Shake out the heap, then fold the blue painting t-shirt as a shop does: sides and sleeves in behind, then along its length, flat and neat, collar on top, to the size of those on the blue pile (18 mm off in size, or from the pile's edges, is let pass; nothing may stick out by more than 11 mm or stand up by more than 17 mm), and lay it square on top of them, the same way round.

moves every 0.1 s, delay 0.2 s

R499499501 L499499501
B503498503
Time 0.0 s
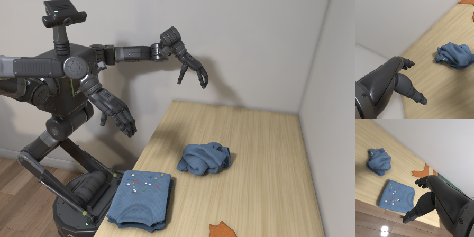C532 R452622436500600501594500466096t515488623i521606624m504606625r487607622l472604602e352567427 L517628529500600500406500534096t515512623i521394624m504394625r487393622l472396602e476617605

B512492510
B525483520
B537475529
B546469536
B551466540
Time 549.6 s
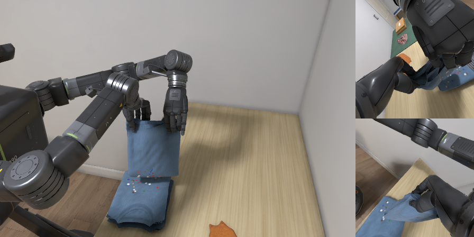C532 R464627443500600500511500599003t513531625i522548625m506550627r487548622l472549609e429599353 L496626439500600500511500599001t518466624i521449626m505452626r488453621l473413610e447607507

hold
hold
hold
hold
hold
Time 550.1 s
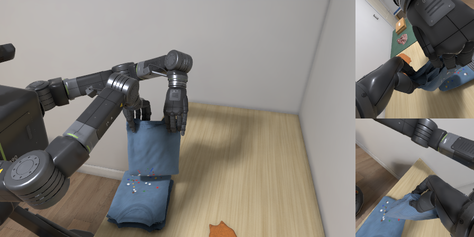C532 R464627443500600500511500599003t513531625i522548625m506550627r487548622l472549609e429599353 L496627439500600500511500599001t518466624i521449626m505452626r488453621l473413610e447607507

R497499503 L497499503
R494499508 L494499507
R492499514 L492499512
R490499518 L490499516
R490499521 L489499518
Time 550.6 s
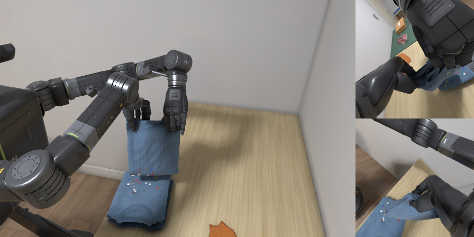C532 R463627445500600500511500599003t513531625i522548625m506550627r487548622l472549609e429599355 L495627440500600500511500599001t518466624i521449626m505452626r488453621l473413610e446608510

R489500521 L489500518
R490500520e500492515 L490501517
R491501519e498487513 L491501516
R492501518501501500500e498483512 L492501515500501500500
R493502516e497487512 L493502514
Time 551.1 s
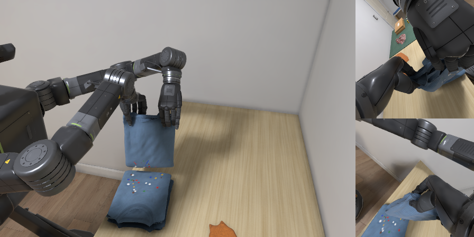C532 R458627455500600499511501599003t513531625i522548625m506550627r487548622l472549609e430598361 L491627449500600500511500599001t518466624i521449626m505451626r488453621l473413610e443609517

R495501514e498491512 L494502513
R496503512e500498512 L496504512
R498505511e501500513 L498504511
R499508510e502505511 L499508509
R500512509e502506510 L500513509
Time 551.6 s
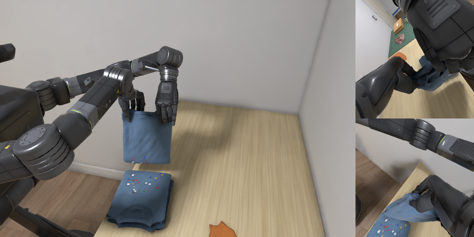C532 R456629464500600500512500599003t513531625i522548625m506550627r487548622l472549609e429592368 L488629457500600500511500599001t518466624i521449626m505451626r488453621l473413610e439611524

R500517508 L500518508
R500518506 L500518506
R498518503 L499517503
R498517495 L498516496
R497515489 L497514489
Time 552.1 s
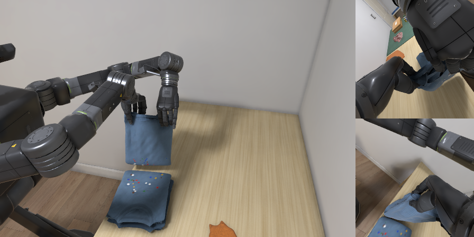C532 R457637469500600500512500599003t513531625i522548625m506550627r487548622l472549609e430596371 L489637461500600500511500599001t518466624i521449626m505451626r488453621l473413610e437616528

R497510483501500500500 L497510483501500500500
R497507481503500500500 L497507481503500500500
R497503480504500499500 L497504480504500499500e507496490
R496502480505500499500 L496502479506500499500
R496500479506500499500 L496501479507500499500
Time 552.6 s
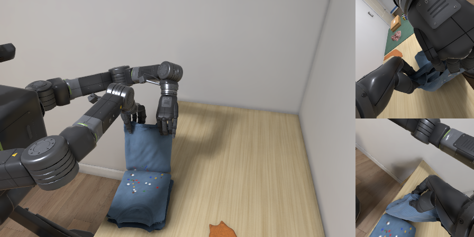C532 R456643463500600502511498599003t513531625i522548625m506550627r487548622l472549609e430600364 L488643456500600502511499599001t518466624i521449626m505452626r488453621l473413610e438618526

R496500478507500499500 L496501478507500499500
R497500478507500499500 L497501479506500499500
R496501478507500500500 L496501479506500499500
R496502479507500500500 L496502480507500499500
R497503480508500499500 L496503480509500498500
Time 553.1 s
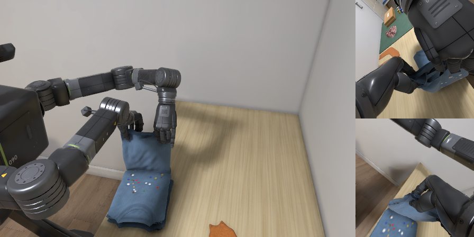C532 R455644453502599513511487599003t513531625i522548625m506550627r487548622l472549609e429605349 L487645446501599512511488599001t518466624i521449626m505451626r488453621l473413610e443615518

R497505480509500499500 L496505480510500498500
R497506480510500499500 L497507481510500499500
R497508481510500499500 L497509482510500499500e509493476
R497509481510500498500 L497510482510500499500e507493477
R496511482510500498500 L497511482510500498500
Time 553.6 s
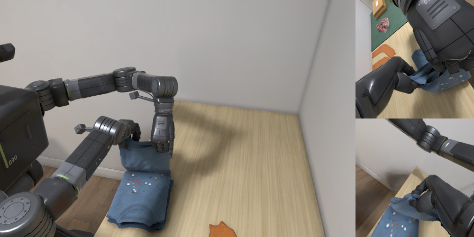C532 R454647444503596527511473596003t513531625i522548625m506550627r487548622l472549609e425614335 L486648437503596527511472595001t518466624i521449626m505452626r488453621l473413610e447612508

R496512482510500499500 L497512482509500498500
R497513484509500499500 L497513484509500499500
R498511486508500499500 L497512487508500499500
R498509489506500499500 L497510490506501499500
R498507492505500500500 L498507493505501499500
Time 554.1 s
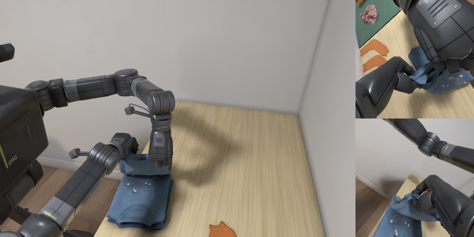C532 R453652436505590544510456589003t513531625i522548625m506551627r487548622l472549609e417628323 L485654429505590543510456589000t518466624i521449626m505452626r488453621l473413610e451610496

hold
L499500499
hold
hold
hold
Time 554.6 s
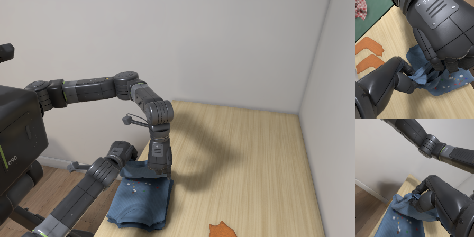C532 R452655432505586550510450586003t513532625i522549625m506551627r487548622l472549609e413635320 L484657426506586550510450586000t518466624i521449626m505452626r488453621l473413610e452611490

hold
hold
L499499501
R499500501
hold
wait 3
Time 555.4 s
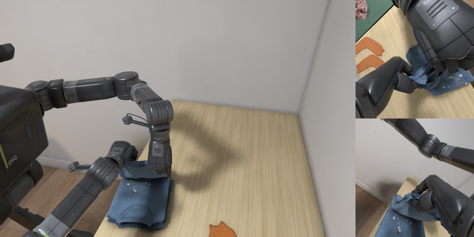C532 R452656433505587550510450586003t513532625i522549625m506551627r487548622l472549609e413635320 L484657426506587550510450586000t518466624i521449626m505452626r488453621l473413610e452611490

R498500497501501499500 L499501498501499500500
R498502494502501499500 L499503495502499500500
R498505490504500499500 L499505490504500499500
R499506487506500499500 L498507487506501499500
R499509484507500499500 L498509485507500499500
R498509484507500499500e482521490 L498510485507500499500
R498510484507500499500e481521491 L499511485507500499500
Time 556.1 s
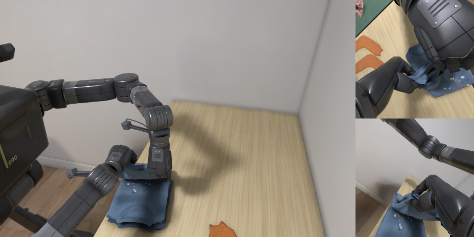C532 R452658429507584554510445583003t514532625i522549625m506551627r487548622l472549609e409640317 L484659423506584554510446583000t518466624i521449626m505452626r488453621l473413610e452611485

R498510484507500499500e480522493 L499511485508500499500
R498511485507500499500e479523495 L498511485507500499500
R497512485507500499500e480522496 L497512485506500499500
R497512485506500499500 L497512487506500499500
R497512486506500499500 L498512487506500499500
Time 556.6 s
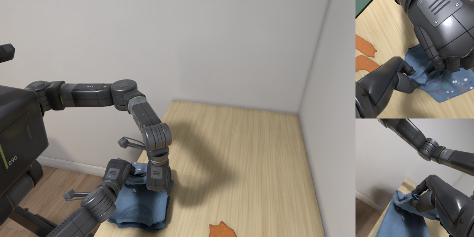C532 R452663421508576564509435576003t514532625i522549625m506551627r487549622l472549609e399651313 L484665415507576565509435576000t518466624i521449626m505452626r488453621l473413610e452612471

R498512488505500500500 L498511488506500499500
R498511489505500500500 L498510489505500499500
R498508492504500499500 L498508492504500499500
R498506495503500499500 L498506495
L498503499501500499500
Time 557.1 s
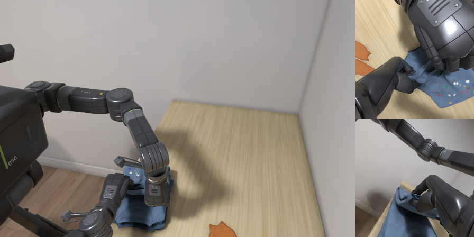C532 R451669414509568573508427568003t514532625i522549625m506551627r487549622l472549609e389661312 L483672408508568573508427568000t518466624i521449626m505452626r488453621l473413610e450616457

R499500500
hold
L500498501
hold
hold
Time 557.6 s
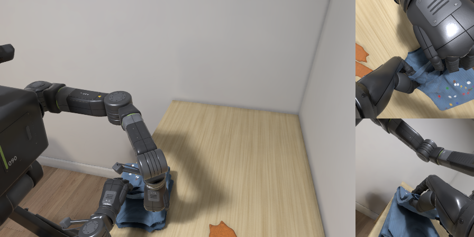C532 R451670413509567574507425566003t514532625i522549625m506551628r487549622l472549609e388662312 L483673407508567574507426567000t518466624i521449626m505452626r488453621l473413610e450616456

hold
L499499501
R499499502 L499499502
hold
R499499502
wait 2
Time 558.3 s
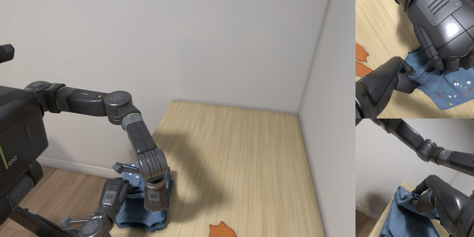C532 R451670413509567574507426566003t514532625i522549625m506551628r487549622l472549609e388662312 L483673408508567574507426567000t518466624i521449626m505452626r488453621l473413610e450616456

hold
R499500500 L499500499501500500500
R499501498501500500500 L499501497
R499503495502500500500 L499502495502501500500
R499504494503500500500 L499503495503501500500
R499505494503500500500 L498505494503501500500
R499506494503500500500 L498506494503500500500
